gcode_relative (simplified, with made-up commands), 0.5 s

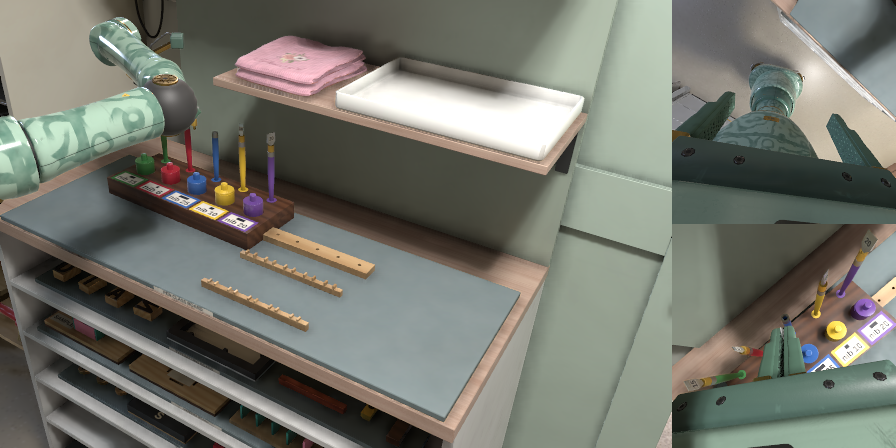R 624 -372 1082, 38 -54 -75, -81 -58 0, 3. L 349 -2 1213, 0 0 -100, 0 -100 0, 110. Base. Camera -634 -789 1609, 85 7 -52, 11 -99 5

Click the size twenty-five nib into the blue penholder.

T1 G91 G1 X20.2 Y-29.9 Z-3.3 A0.0 B0.0 C0.0 S0.5
